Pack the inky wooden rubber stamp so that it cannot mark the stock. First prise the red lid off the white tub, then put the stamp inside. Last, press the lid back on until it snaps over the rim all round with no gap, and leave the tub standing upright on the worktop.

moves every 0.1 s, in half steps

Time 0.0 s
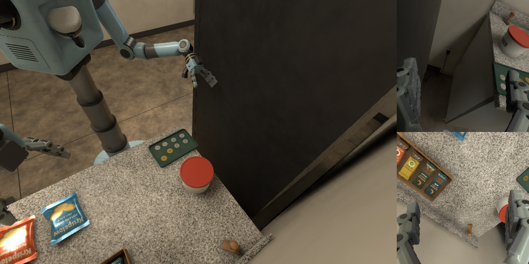C551 R429584288499600500518500598104e353548290 L515641437546538420427466441104e410630497

hold
R502500499502502499500
R509502498505510496500
R521508494514524491500
R535514490524540486500
R551522487536556484500
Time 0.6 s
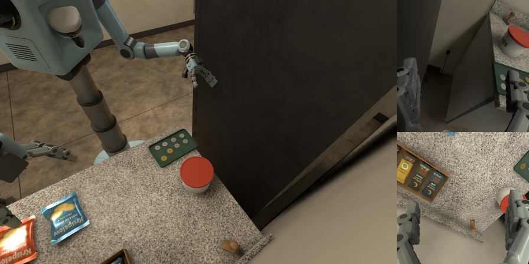C551 R433585287505599509533490594104e355553290 L515641437546539420427466441104e411630497

R566530486547568485500
R582538493560576488500
R595544500569582493500
R605550513578582501500
R612552528586578510500 L498498501
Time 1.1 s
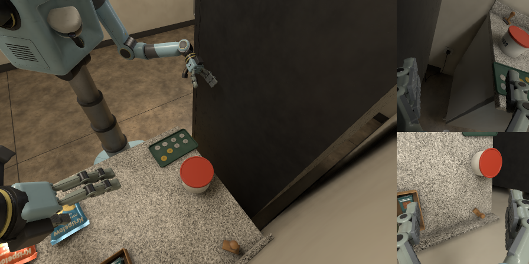C551 R453595286531583546578450539104e370575294 L515641437546539420427466441104e410630497

R619554545589570518500
R620550562588558526500
R616544576585546532500
R606536584577536535500
R592528582566526534500
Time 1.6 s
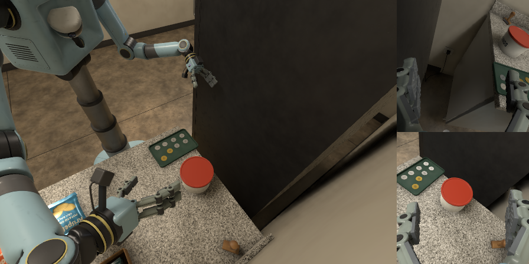C551 R482607301545546577589472464104e395589308 L515641437547539420427466441104e410630497

R573518575552518530500
R552510558538510521500
R530506537523506512500
R513502516
R503500503501502502500
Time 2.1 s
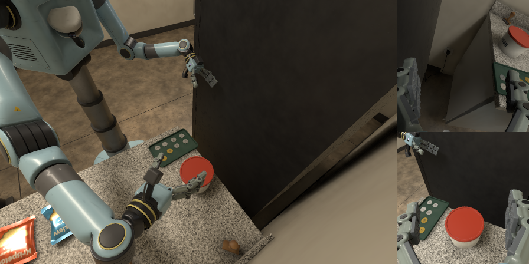C551 R494610314546529584588500452104e406591315 L515641437546539420427466441104e410630497

hold
hold
L504476492495498507460
L506452482487496513460
L509426470481492521460
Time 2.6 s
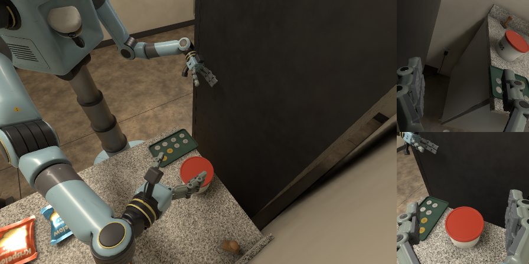C551 R494610314546529584588500452104e406591315 L516636435546537419429461441090e412630496

L509416467479490525460
L509410467476490527460
L509416470476490527460
L508424475476490527474
L508426475476490527500
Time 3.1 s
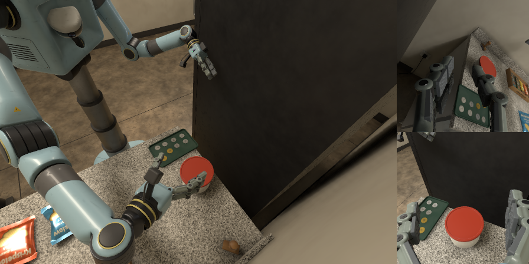C551 R494610313546529584588500452104e406591315 L518616428545532417446435446022e419627490

L510430477475490526500
L511434478475490526500
L512440480476490527500
L515444480474490529500
L519446482476490527500
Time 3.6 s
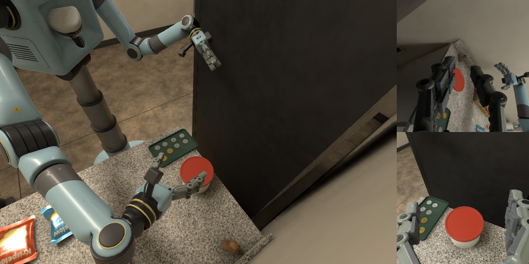C551 R494610314546529584588500452104e406591315 L521600422546525415469414459022e425623484

L522452482476490527500
L527454483476490527500
L532456482475490526500
L537458483475490526500
L542464482476490527500
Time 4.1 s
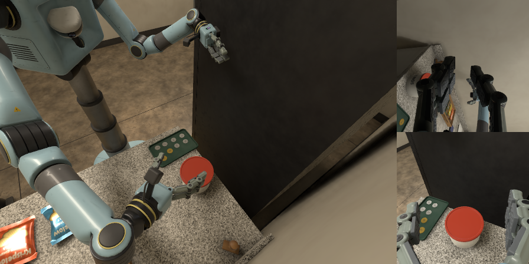C551 R494610313546529584588500452104e406591315 L528589417548517414494403477022e433618480

L539470484480492524500
L531478488485492517500
L518488493491496508500
L506496498497498503500
hold
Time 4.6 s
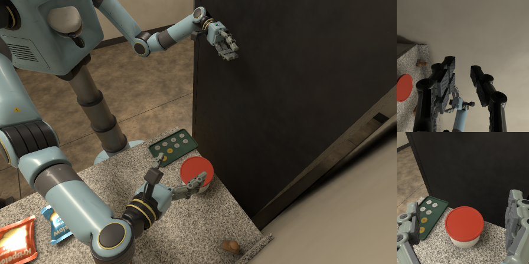C551 R494610313546529584588500452104e406591315 L535584414550514414507401488022e437614478

hold
hold
R498502501 L498502501
R498508501e500510500 L498508501e500510500
R498520501e500522500 L498520501e500522500
R500532500e500534500 L500532500e500534500
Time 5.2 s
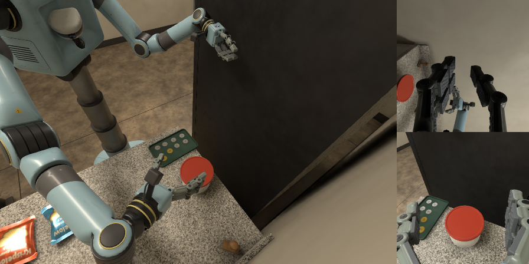C551 R494612314546529584588500452104e406593315 L535586415550514414507401488022e437616478

R500542500e500540500 L500542500e500542500
R500550500e503544500 L500550500e497546500
R498552501e501546502 L498552501e496548501
R498548501e501544502 L498548501e497546500
R498544501e500544500 L498544501e500544500
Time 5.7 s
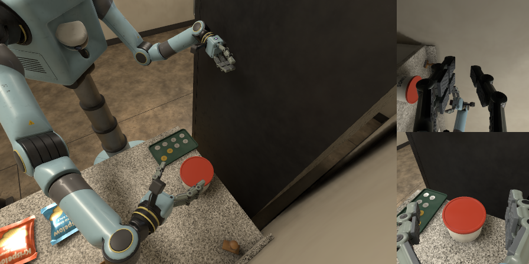C551 R494624314546529584588500452104e406604316 L535598415550514414507401488022e437627478

R500540500e500544500 L500540500e502544499
R500540500e499546498 L500542500e502546499
R500542500e499546498 L500544500e502546499
R498542501e499546498 L498542501e500546500
R497544500e500546500 L498542501e500546500
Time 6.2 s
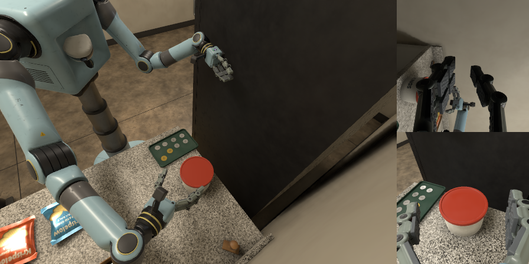C551 R494635314546529584588500452104e406615315 L535609414550514414507401488022e437638478

R497542500e499546498 L498542501e502546499
R500544500e500546500 L500544500e500546500
R500542500e500546500 L500542500e502546499
R500542500e499546498 L500542500e502546499
R498542501e499548498 L497542500e502546499
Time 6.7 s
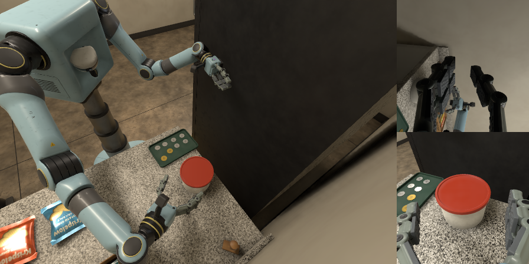C551 R494646313546529584588500452104e405627315 L535621415550514414507401488022e437650478

R498544501e499548498 L497544500e500546500
R498542501e499546498 L498542501e500546500
R500542500e499546498 L500542500e502544499
R500540500e500546497 L500540500e502544499
R500540500e499546498 L500540500e502546499
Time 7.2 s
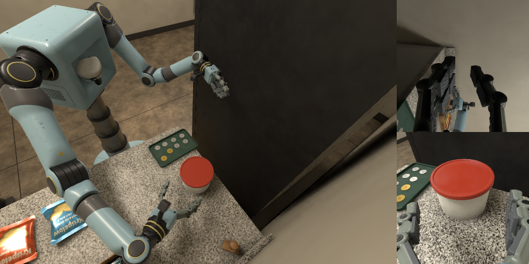C551 R494657314546529584588500452104e405639315 L535632414550514414507401488022e437661477

R497536500e497546497 L498536501e504546499
R498530501e496546495 L498528501e506544498
R498520501e496536495 L498518501e506534498
hold
hold
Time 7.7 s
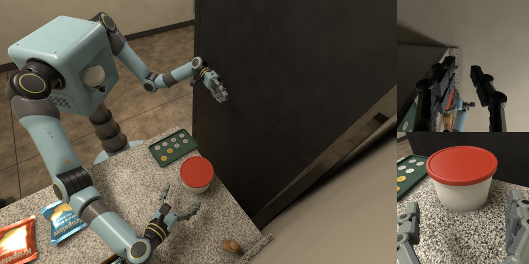C551 R494664314546529584588500452104e404648314 L535638414550514415507401488022e439670477

hold
hold
R500502500
hold
R505504509
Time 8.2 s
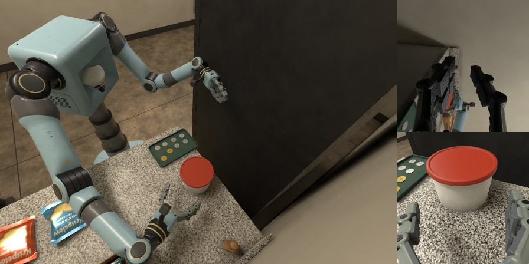C551 R494664313546529584588500452104e404648314 L535638414550514414507401488022e438669477

R513516526
R524530545
R531538557
R532536556
R524526545
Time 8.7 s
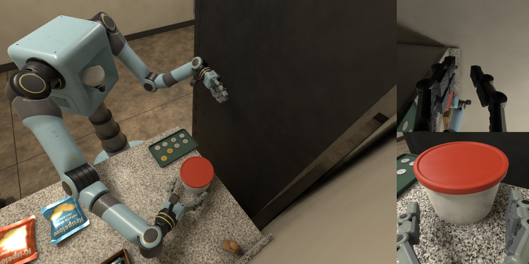C551 R500670324546529584588500452104e407652319 L535638415550514414507401488022e438669477

R516512533
R513504526
R513500523
R513502523
R509502521
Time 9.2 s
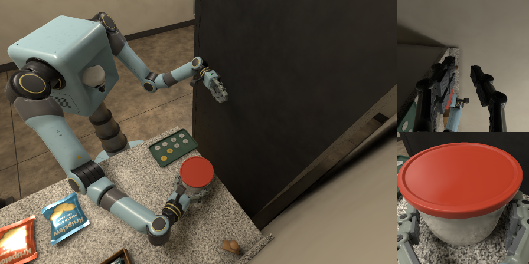C551 R504672331546529584588500452104e409655323 L535638414550514414507401488022e438669477

R504500512
hold
hold
R500498500500500500460
R500498500500500500460
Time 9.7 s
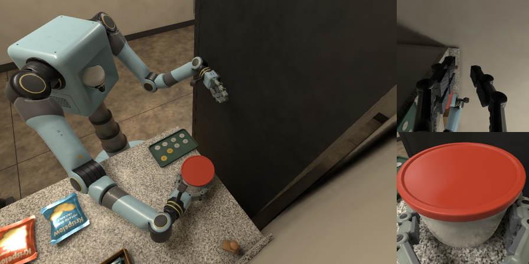C551 R505672332546529584588500452103e409655324 L535638415550514414507401488022e438670477

R500498500500500500490
R498500501500500500490
R498500501500500500490
hold
hold
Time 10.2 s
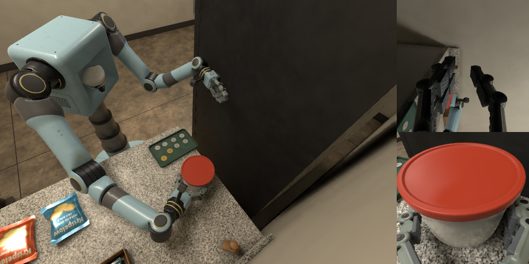C551 R505672332546529584588500452101e409655324 L535638415550514414507401488022e438669477

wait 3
R501486502
R509472505500502500500
R536460522500506500500
R564460544500510500500
R579464560500514500500
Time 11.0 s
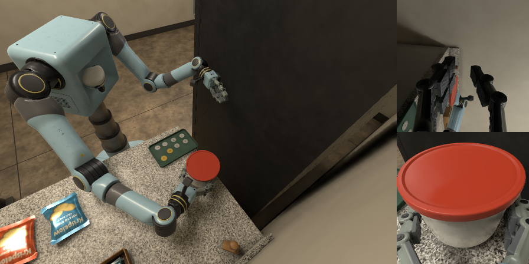C551 R511666337549529582586500449101e413654326 L535638414550514414507401488022e438669477

R580468567500516500500
R573474572502518499500
R572476576502518499500
R567482580500518500500
R564484582500518500500
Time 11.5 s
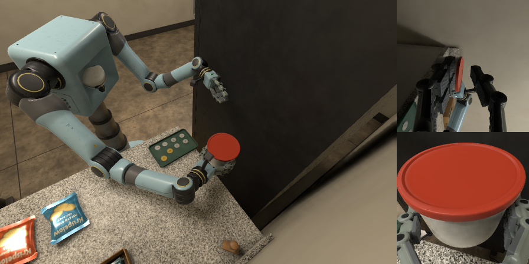C551 R530660354560529575578501437101e422655339 L535638414550514414507401488022e438670477

R561486585499520498500
R560488587499522498500 L499500498
R559488589500524500500 L506506488
R555488587500526500500 L514512476
R542490571500524500500 L521518462
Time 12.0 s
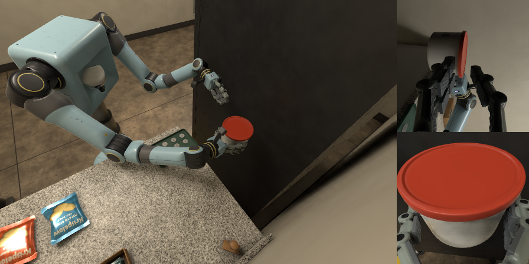C551 R545657376573530562565500424101e428658357 L536639412550514414507401488022e439669476

R530492553500520497500 L525520454
R514496527 L522520457
R505498509500504500500 L516516466
R500500500 L509508482
hold
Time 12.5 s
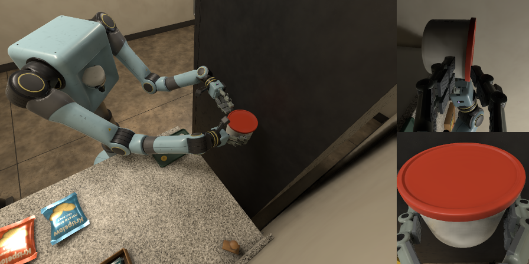C551 R550656383578529555558500418101e429658365 L541643403550514414507401488022e441665470

R498500501
hold
hold
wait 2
L500498497
L502496493
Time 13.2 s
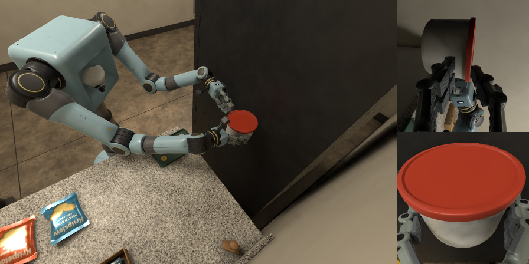C551 R549656383578529555558500418101e429658365 L541644403550514414507401488022e441665470

L505494491
L505492491
L505494491
L505496491
L505498491
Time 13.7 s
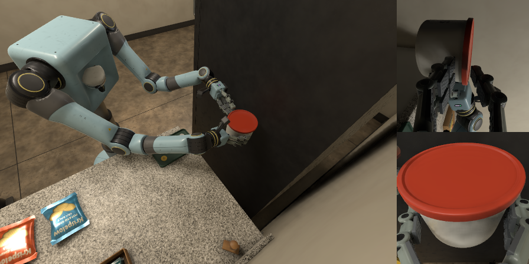C551 R549656383578529555558500418101e429658365 L543642400550514414507401488022e442663468

L505498491
L505498491
L505498491
L505498491
L504500489
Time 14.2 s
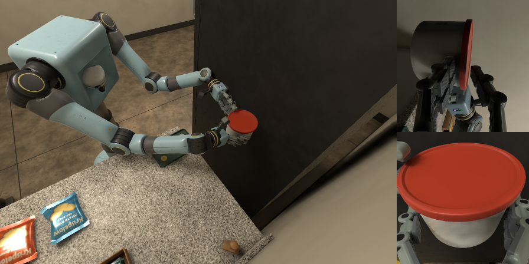C551 R549656383578529555558500418101e429658365 L544642398550514414507401488022e443662467

L504500489
L497498503
hold
hold
hold
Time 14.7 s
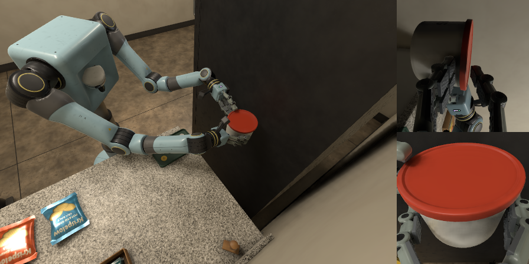C551 R549656383578529555558500418101e429658365 L544642398550514414507401488022e443662467

hold
hold
L497498503
L495498504
hold
L498500501497500500477
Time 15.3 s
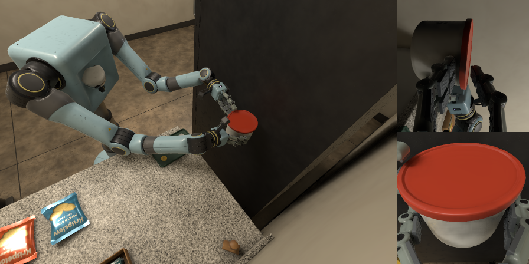C551 R549656383578529555558500418101e429658365 L544642398550514414507401488022e443662467

hold
L498500501500500500500
L498498501
hold
hold
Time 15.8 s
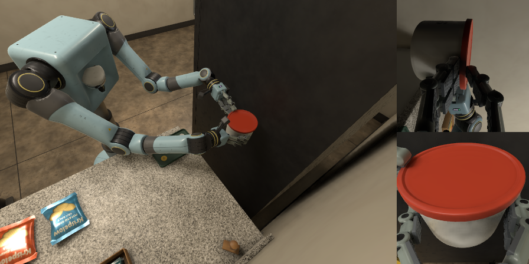C551 R549656383578529555558500418101e429659365 L544642398550514414507401488009e443662467

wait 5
L497498503
hold
hold
hold
L498494501
L497490503
L497486503
L495486504
